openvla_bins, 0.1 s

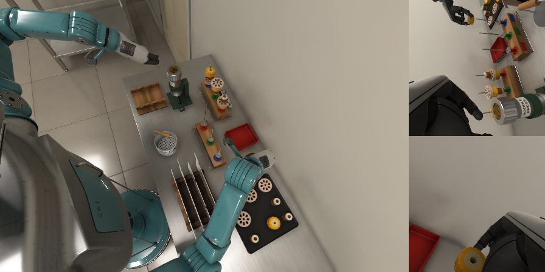R 163 76 681, -12 12 99, 97 -22 15, 24, tips 15 20 124, 15 73 125, 6 44 65. L -190 -279 720, 28 -22 93, -88 -44 17, 14, tips 15 -26 125, 16 -67 126, 6 -44 74. Base. Camera 822, 5 -41 -91

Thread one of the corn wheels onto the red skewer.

116 114 127 129 126 123 23 128 128 128 128 128 128 128 128 128 128 128 128 128 128 128 38 128 128 128 128 128 128 128 128 128 128 128 128
